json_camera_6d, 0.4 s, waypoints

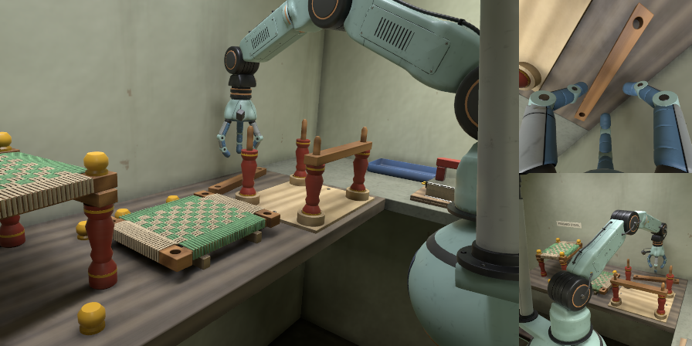R -58 -62 1124, -4 97 25, -89 -15 44, 59, tips 0 -38 147, 32 19 146, -32 19 146. Base. Camera 322, 5 -97 -25
{"arm": {"position": [-0.058, -0.062, 1.124], "rotation": [-0.459, 0.207, -0.864, -0.887, -0.152, 0.435], "gripper": 0.059, "thumb": [0.000, -0.038, 0.147], "index": [0.032, 0.019, 0.146], "middle": [-0.032, 0.019, 0.146]}, "base": [0.000, 0.000, 0.000]}

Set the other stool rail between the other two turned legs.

{"arm": {"position": [-0.063, -0.003, 1.143], "rotation": [-0.451, 0.208, -0.868, -0.891, -0.150, 0.428], "gripper": 0.060, "thumb": [0.000, -0.038, 0.147], "index": [0.033, 0.020, 0.146], "middle": [-0.033, 0.019, 0.146]}, "base": [0.000, 0.000, 0.000]}
